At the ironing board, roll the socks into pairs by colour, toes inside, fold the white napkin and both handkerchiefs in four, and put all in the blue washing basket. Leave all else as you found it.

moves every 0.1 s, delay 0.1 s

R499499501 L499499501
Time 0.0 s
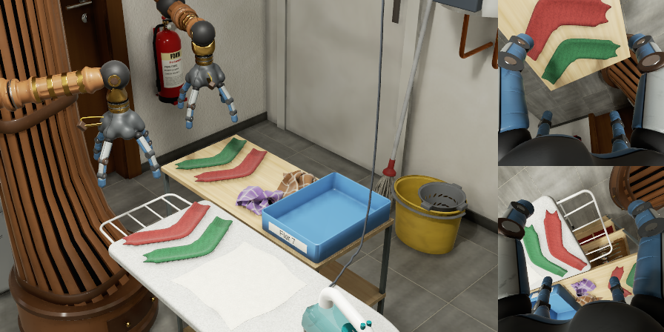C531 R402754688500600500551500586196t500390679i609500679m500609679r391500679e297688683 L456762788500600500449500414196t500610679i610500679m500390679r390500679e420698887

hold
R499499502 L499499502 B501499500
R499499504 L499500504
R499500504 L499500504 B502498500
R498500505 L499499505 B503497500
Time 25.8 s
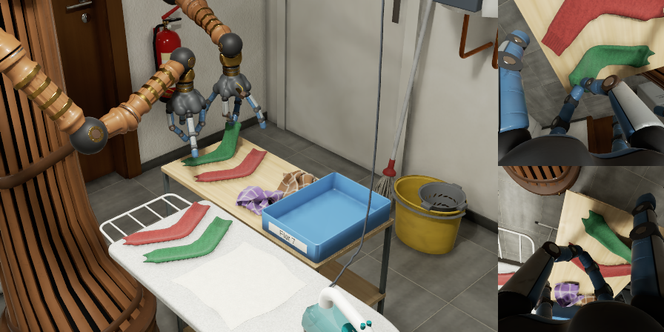C531 R440777770500600500597500525000t500489677i621500676m501508677r379500676e375732693 L478778801500600500459500409000t500512678i615500677m500494678r380500676e423685887

Rt500506497i515500490m500493495r485500490
Rt500516491m500479486
Rt500521486i507500495m500471478r493500495
Rt500515490i499500500m500478484r501500500
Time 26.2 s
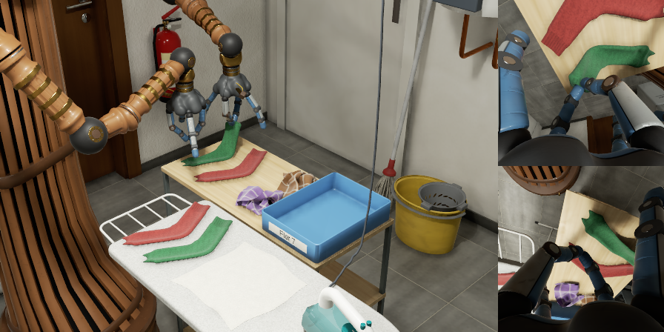C531 R440777770500600500597500525000t500493675i630500670m501506675r370500670e375732693 L478778801500600500459500409000t500512678i615500677m500494678r380500676e423685887

Rt500509494i494500504m499486491r506500504
Rt500502498i493500504m499495497r507500504
Rt500496501i499500500m499504502r501500500
Ri506500496r494500496
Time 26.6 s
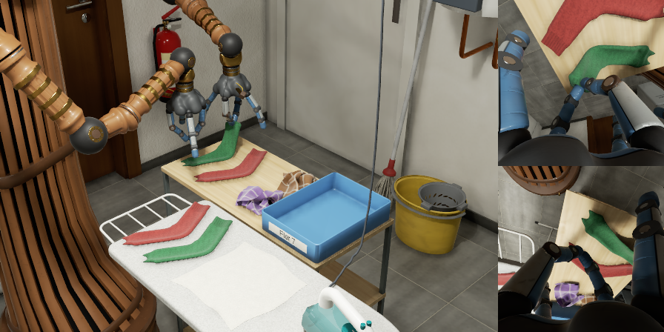C531 R440777770500600500597500525000t500491676i622500675m500507675r378500675e375732693 L478778801500600500459500409000t500512678i615500677m500494678r380500676e423685887

hold
Rt500506497i506500496m500493496r494500496
Rt500516491i504500497m500479486r496500497
Rt500522487i500500499m500470478r500500499
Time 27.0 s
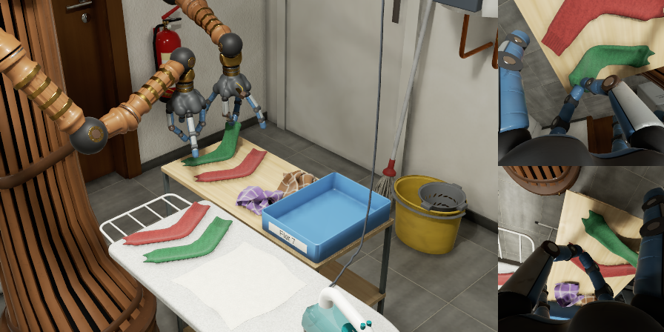C531 R440777770500600500597500525000t500492675i629500671m500507675r371500671e375732693 L478778801500600500459500409000t500512678i615500677m500494678r380500676e423685887

Rt500515491i492500504m500479485r508500504
Rt500508495m500487492
Rt500501499i491500505m500496498r509500505
R498499498t500498500i497500502m500500499r503500502 L498497499
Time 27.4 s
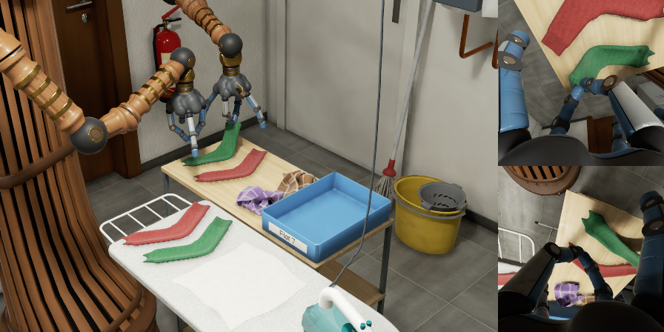C531 R440777770500600500597500525000t500492676i622500674m500507676r378500674e375732693 L478778801500600500459500409000t500512678i615500677m500494678r380500676e423685887

R496499496t500488502i509500495m500511502r491500495 L497491498
R492498492t500481501i517500490m500525503r483500490 L495482496500501500500
R487496486t500476502i516500489m500528504r484500489e492505490 L492472494500502500500
R484495479t500482501i515500489m500520502r485500489 L489464491500503500500
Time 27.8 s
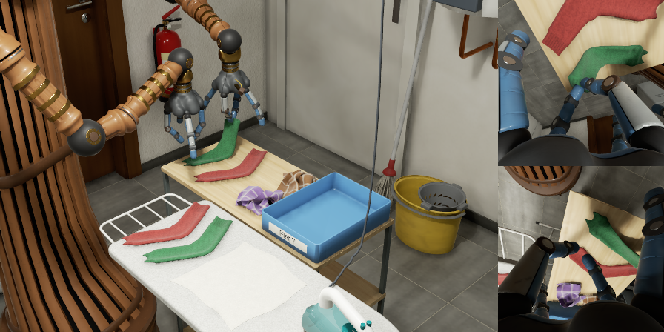C531 R437777767500600500597500525033t500474677i634500667m500526678r366500667e372734690 L477770800500600500457500410000t500512678i615500677m500494678r380500676e424682888

R481496474t500491501i512500490m500509501r488500490 L486458488500503500500e509481502
R479496473m500502500 L485458487501503501500e511482502
R480497473t500501501m500499500e480510487 L485463487501503501500e511485499
R481498474i501500499e487505479 L485467487500503501500e510487499
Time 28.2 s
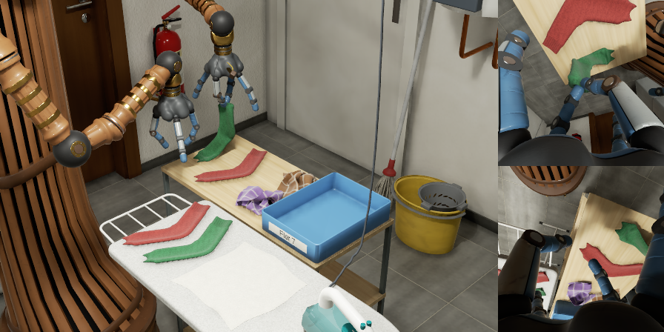C531 R429775755501600501597499525050t500465679i646500658m500535679r354500658e361740684 L471753794500600500453500412000t500512678i615500677m500494678r380500676e428675889

R481499473e492500471 L485470486500503501500e511488497
R481499471t500501500m500499500e492499468 L484473485500503500500e513490495
R480499469e490498467 L485474482500503500500
R479500468m500499500e488498467 L485474478500503501500
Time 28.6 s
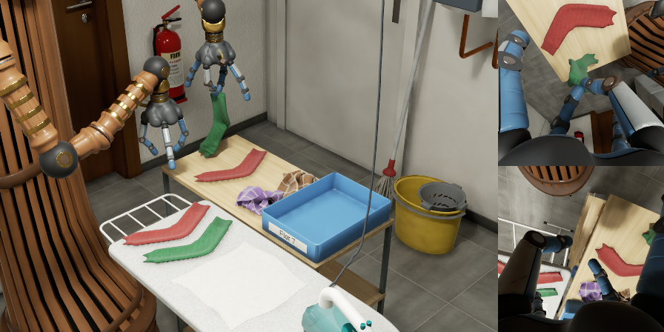C531 R421775743501600501597499525048t500466679i646500658m500534679r354500657e354741670 L464740788501600500449500414000t500512678i615500677m500494678r380500676e433670887

R479500467t500501500m500499500e486497467 L486474475500503501500
R479500466499499501500m500499500e489492461 L487475473500503500500
R479500464e494485452 L487476470500503500500
R478500461e497477444 L487478466500504501500
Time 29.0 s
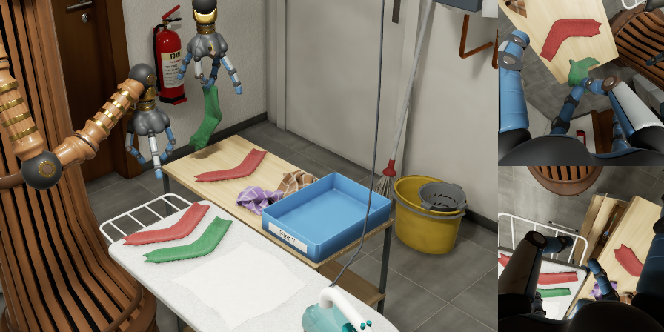C531 R412775729502600500597498526046t500467679i646500658m500533679r354500657e347738652 L459729776501600500445500416000t500512678i615500677m500494678r380500676e445666879

R476500458e498468437 L486479461500504501500
R476500458e499459434 L485482458501504500500
R476500459e493463444 L485488458500504500500
R478499461e487467453 L485493459500504500500
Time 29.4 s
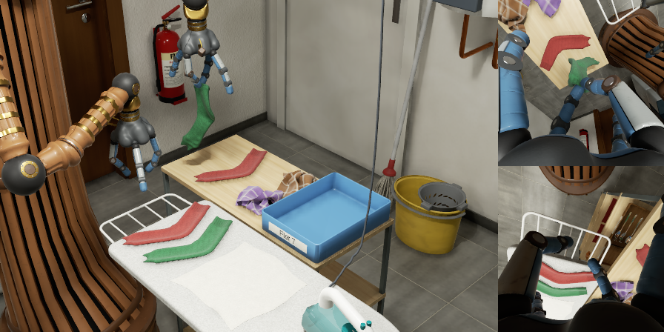C531 R402775711502600500597498526046t500467679i646500658m500533679r354500657e344723626 L453722758500600500440500420000t500512678i615500677m500494678r380500676e461664861

R480499464e486467458 L484497461
R481500465e480472465 L485499461499502500500
R482500466e472480471 L485499460499502500500
R482500466e469482476 L485499460500502500500
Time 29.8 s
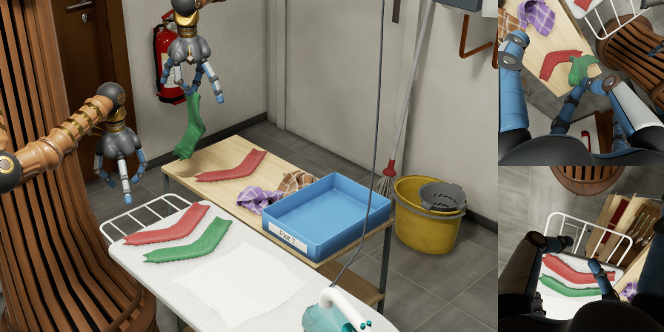C531 R393775696501600500597499526046t500467679i646500658m500533679r354500657e334711610 L447721741500600501437501422000t500512678i615500677m499494678r380500676e472665840

R482501466e468482478 L485499459500502500500
R483502467e469482480 L485499458499503500500
R483501468e469481481 L485500458
R484501469e467482484 L486500458499502500500
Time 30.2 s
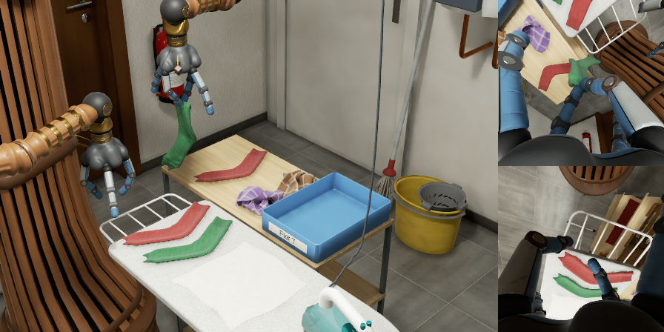C531 R386776681501600500597499526046t500467679i646500658m500533679r354500657e319703601 L440721722500600501435501424000t500513678i615500677m499494678r380500676e479665817

R484502469e463489491 L486499458499502500500
R485502470e464489492 L486499457499502500500
R485502471 L487499457499502500500
R486502472 L487499457499502500500
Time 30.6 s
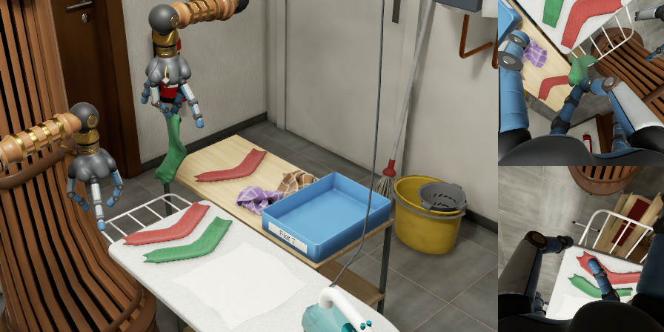C531 R379777667501600500597499526046t500467679i646500658m500533679r354500657e303697597 L434721702500600501433501426000t500513678i615500677m499494678r380500676e480665794

R487502473 L487500456499503500500e497497453
R488502473 L488500455e495495453
R488503474 L488499455499502499500e493495454
R489503475 L488499455499502499500e490497454
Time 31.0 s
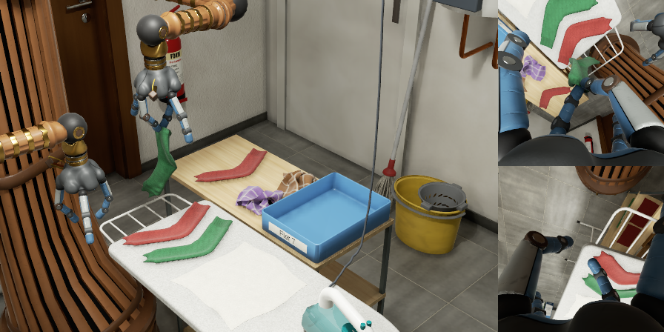C531 R374778655500600500597500526046t500467679i646500658m500533679r354500657e291689594 L429722682500600501430501429000t500513678i615500677m499494678r380500676e478663772

R490502476 L489498454499502500500e488497456
R491503477 L489499454498502500500e486496457
R491503477 L489499454498502499500e484495457
R492503480 L490499456499502499500e483495460
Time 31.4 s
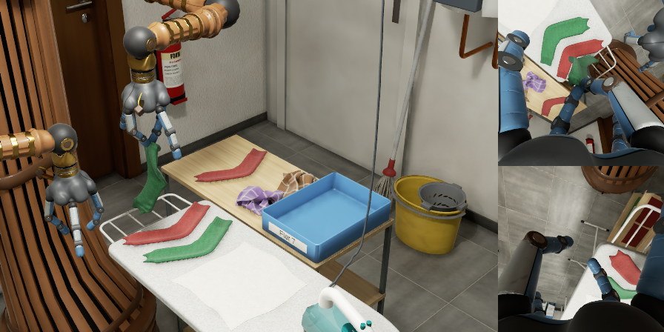C531 R370780644500600500597500526046t500467679i646500658m500533679r354500657e282682594 L423721660500600501428501431000t500513678i615500677m499494678r380500676e471661752

R494502483 L491499460499502500500e483496465
R496501488 L494499470498502500500e487497475
R498501493 L497499482
R499500498 L499498493
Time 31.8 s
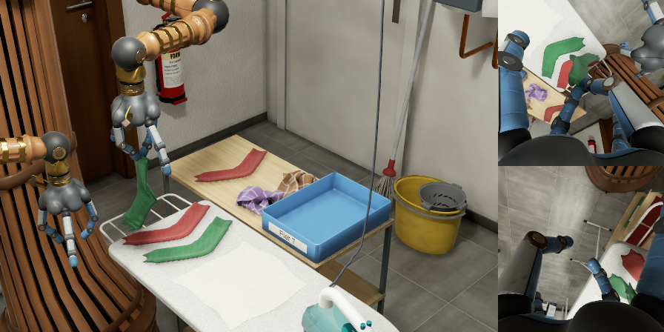C531 R368781637500600500597500526046t500467679i646500658m500533679r354500657e279679593 L420722646500600501426501432000t500513678i615500677m499494678r380500676e465659739

hold
L500499502
hold
hold
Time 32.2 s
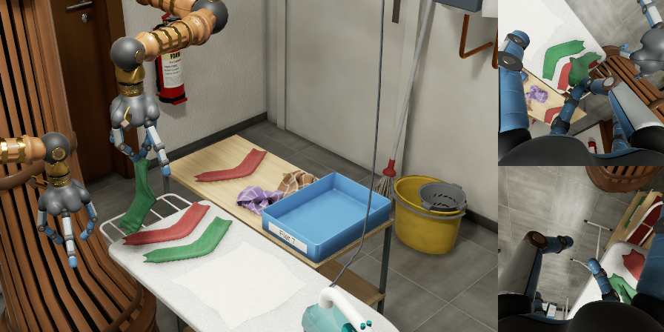C531 R368781637500600500597500526046t500467679i646500658m500533679r354500657e278679593 L420721645500600500426500432000t500513678i615500677m499494678r380500676e465659739

hold
hold
R500499503 L501499503
R501499503 L501499504
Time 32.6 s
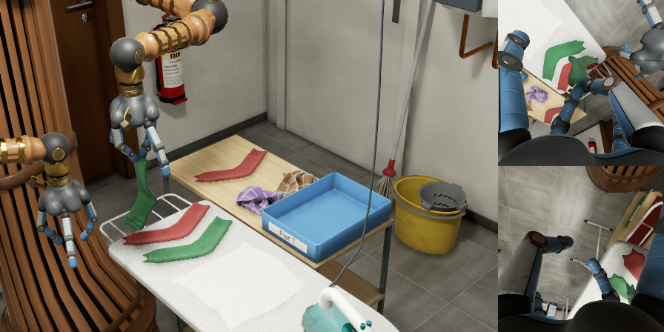C531 R367781637500600500597500526046t500467679i646500658m500533679r354500657e278679593 L420721645500600500426500432000t500513678i615500677m499494678r380500676e465659739

hold
hold
hold
hold
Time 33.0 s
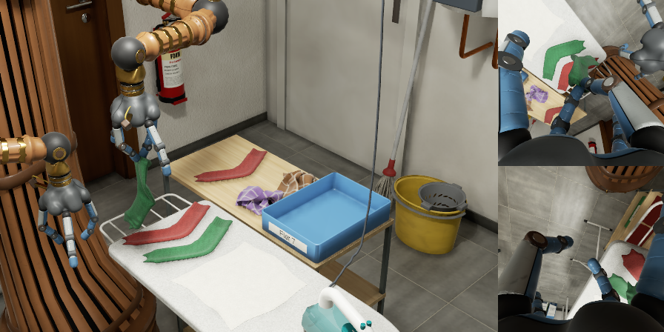C531 R368781638500600500597500526046t500467679i646500658m500533679r354500657e279679593 L420721645500600500426500432000t500513678i615500677m499494678r380500676e465659740

hold
hold
hold
hold
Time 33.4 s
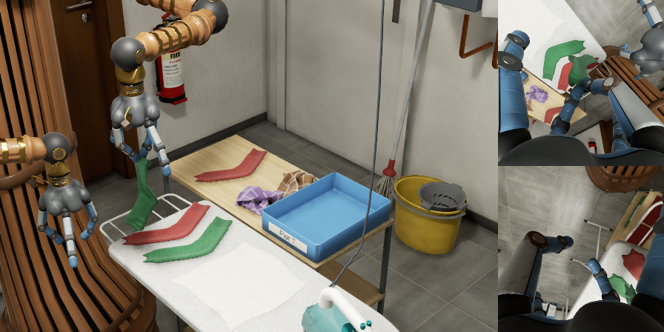C531 R368781637500600500597500526046t500467679i646500658m500533679r354500657e279679593 L420721645500600500426500432000t500513678i615500677m499494678r380500676e465659740

hold
hold
hold
hold
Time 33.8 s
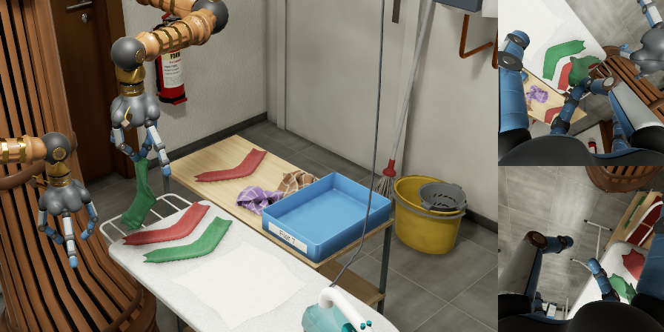C531 R368781637500600500597500526046t500467679i646500658m500533679r354500657e279679593 L420721645500600500426500432000t500513678i615500677m499494678r380500676e465659740

hold
hold
hold
hold
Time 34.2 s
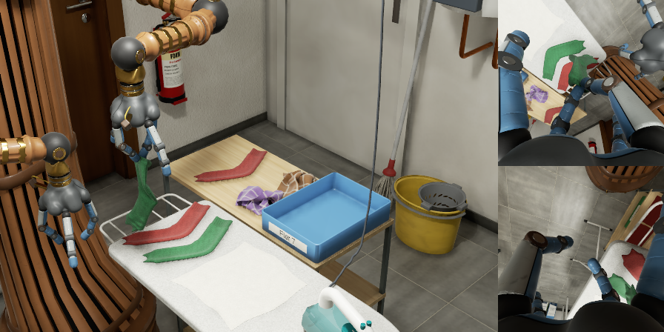C531 R368781637500600500597500526046t500467679i646500658m500533679r354500657e279679593 L420721645500600500426500432000t500513678i615500677m499494678r380500676e465659740

hold
hold
hold
hold
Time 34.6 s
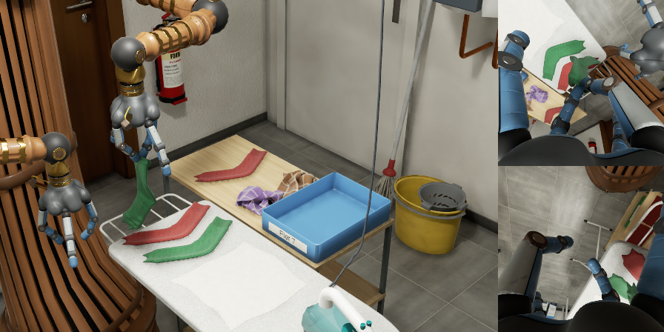C531 R368781637500600500597500526046t500467679i646500658m500533679r354500657e279679593 L420721645500600500426500432000t500513678i615500677m499494678r380500676e465659740

hold
hold
hold
hold
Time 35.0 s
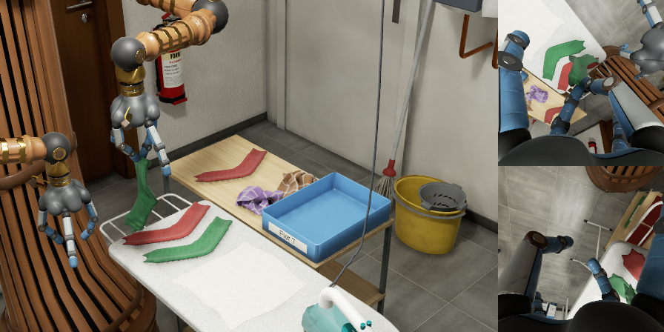C531 R368781637500600500597500526046t500467679i646500658m500533679r354500657e279679593 L420721645500600500426500432000t500513678i615500677m499494678r380500676e465659740

hold
hold
hold
hold
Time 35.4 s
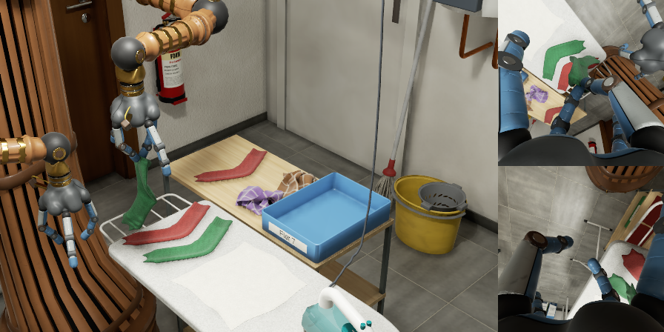C531 R368781637500600500597500526046t500467679i646500658m500533679r354500657e279679593 L420721645500600500426500432000t500513678i615500677m499494678r380500676e465659740

hold
hold
hold
hold
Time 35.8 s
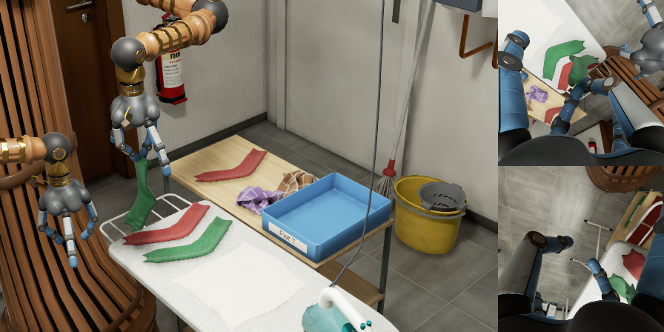C531 R368781637500600500597500526046t500467679i646500658m500533679r354500657e279679593 L420721645500600500426500432000t500513678i615500677m499494678r380500676e465659740

hold
hold
hold
hold
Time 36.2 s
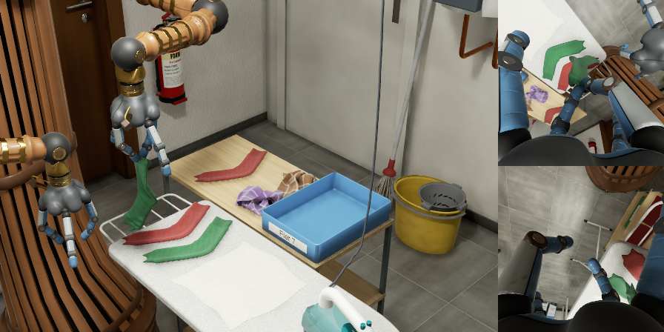C531 R368781637500600500597500526046t500467679i646500658m500533679r354500657e279679593 L420721645500600500426500432000t500513678i615500677m499494678r380500676e465659740

hold
hold
hold
hold
hold
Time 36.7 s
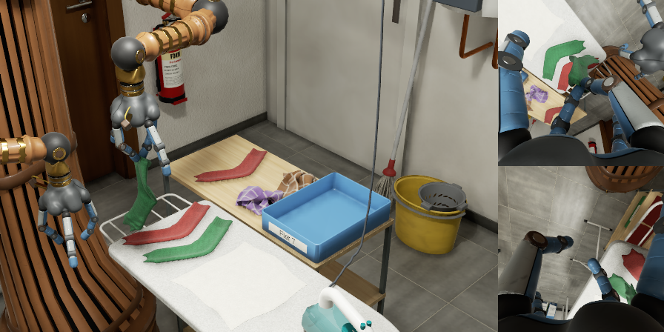C531 R368781637500600500597500526046t500467679i646500658m500533679r354500657e279679593 L420721645500600500426500432000t500513678i615500677m499494678r380500676e465659740

hold
hold
hold
hold
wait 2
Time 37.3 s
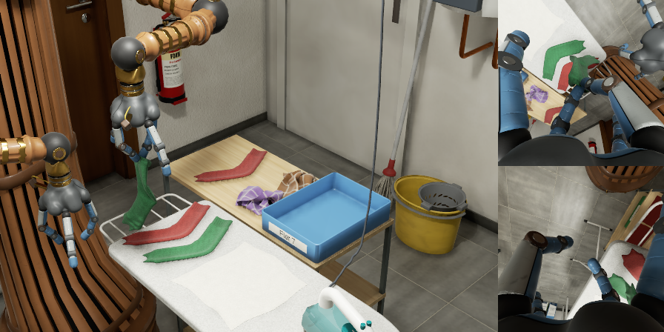C531 R368781637500600500597500526046t500467679i646500658m500533679r354500657e279679593 L420721645500600500426500432000t500513678i615500677m499494678r380500676e465659740

hold
hold
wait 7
L500500498500501500500
L500501494500502500500
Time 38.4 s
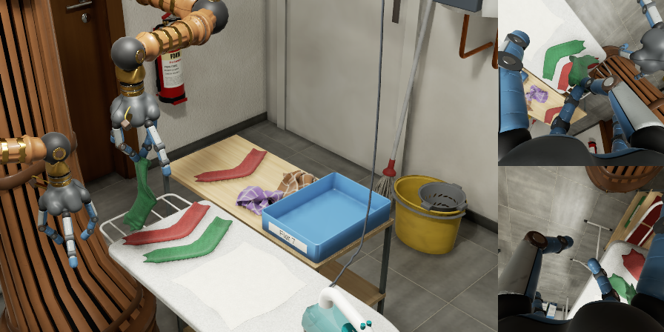C531 R368781638500600500597500526046t500467679i646500658m500533679r354500657e279679593 L420722645500600500426500433000t500513678i615500677m499494678r380500676e465659739

L501503488500503500500
L502505482500504500500
L503507479499506500500
L504508479499507499500
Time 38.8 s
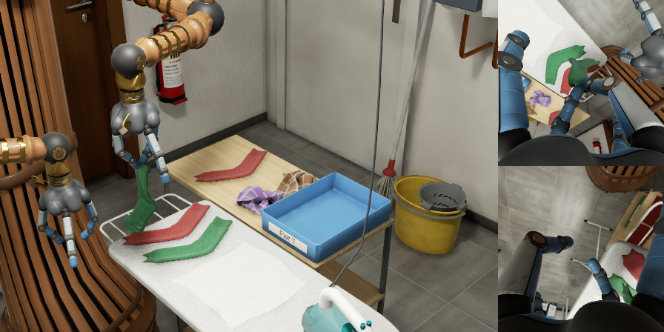C531 R368781637500600500597500526046t500467679i646500658m500533679r354500657e279679593 L421724637499600501421500438000t500513678i615500677m499494678r380500676e461660733

L505510482499507499500
L505511486499507500500e491500488
L504512489499507500500
L504512492499506500500
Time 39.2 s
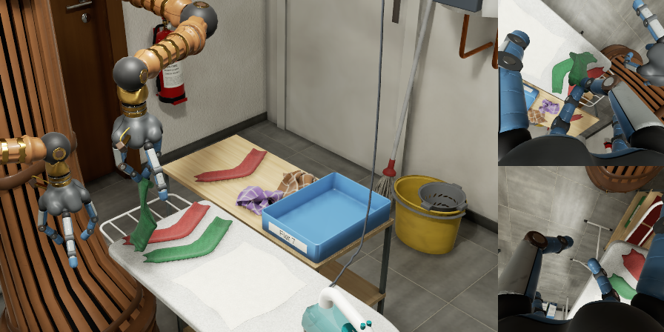C531 R368781637500600500597500526046t500467679i646500658m500533679r354500657e279679593 L424729629500600501415500447000t500513678i615500677m499494678r380500676e457660728

L502513496499506500500
L501514498499505499500
L503516502
L505517506500499500500
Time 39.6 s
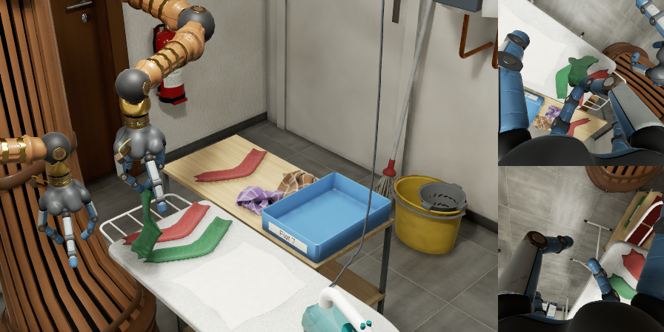C531 R368781637500600500597500526046t500467679i646500658m500533679r354500657e279679593 L425736627500600500412500453000t500513678i615500677m499494678r380500676e455663728

L506517508500498500500e501508504
L507518509499498500500e502508504
L508517509499497500500e502509505
L507516509499496500500
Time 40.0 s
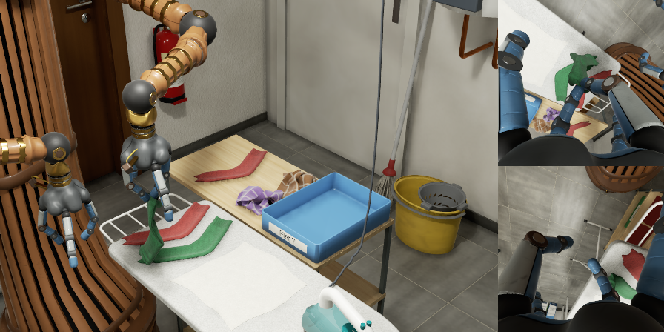C531 R368781638500600500597500526046t500467679i646500658m500533679r354500657e279679593 L428745630500600500414500450000t500513678i615500677m499494678r380500676e457667731

L507515510500496500500
L507515511500496500500
L509514511500496500500
L509514512500496500500
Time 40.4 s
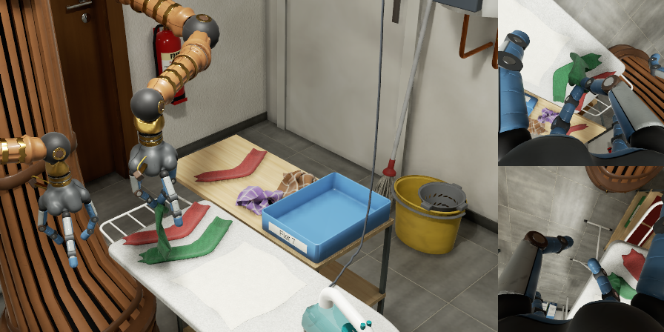C531 R368781637500600500597500526046t500467679i646500658m500533679r354500657e279679593 L432752634500600500417500444000t500513678i615500677m499494678r380500676e459672735

L509514513500496500500
L510514514500496500500e504506509
L511513514500496500500
L510512514500496500500
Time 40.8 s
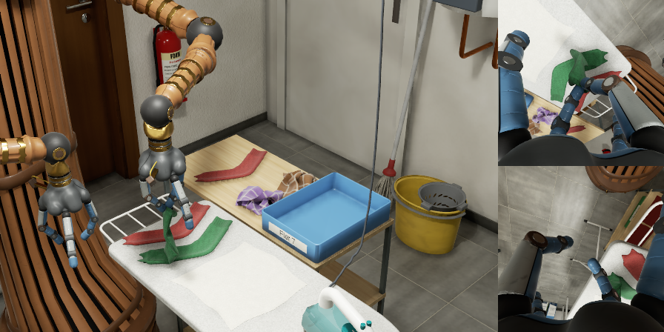C531 R368781638500600500597500526046t500467679i646500658m500533679r354500657e279679593 L437758639500600500421500439000t500513678i615500677m499494678r380500676e461675740

L509510514500496500500
L508508512500497500500
L506505509500498499500
L503503506
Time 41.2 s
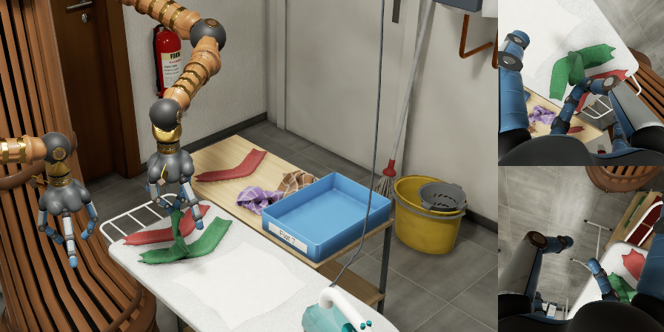C531 R368781638500600500597500526046t500467679i646500658m500533679r354500657e279679593 L440762644500600501424500435000t500513678i615500677m499494678r380500676e463678745

L501501504
hold
hold
hold
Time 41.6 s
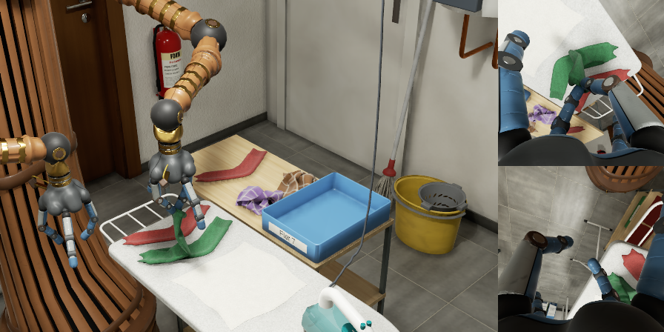C531 R368781637500600500597500526046t500467679i646500658m500533679r354500657e279679593 L441763645500600501424501435000t500513678i615500677m499494678r380500676e463679746

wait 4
L501501503499499500500
L503503505499498500500
L506506508500497500500
L508509511500496500500e502503506
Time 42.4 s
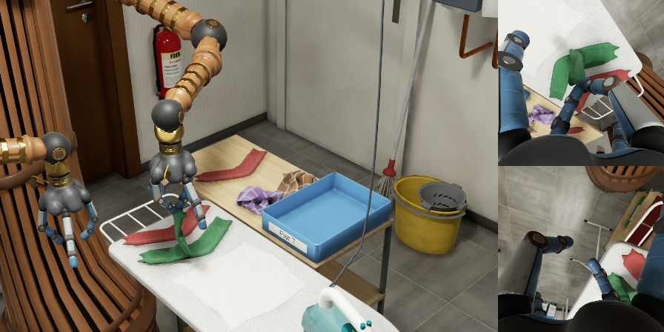C531 R368781637500600500597500526046t500467679i646500658m500533679r354500657e279679593 L442764646500600500425500434000t500513678i615500677m499494678r380500676e463680748

L510512514500495500500e503504509
L512513516500495500500
L513514516500495500500
L512515515500495500500
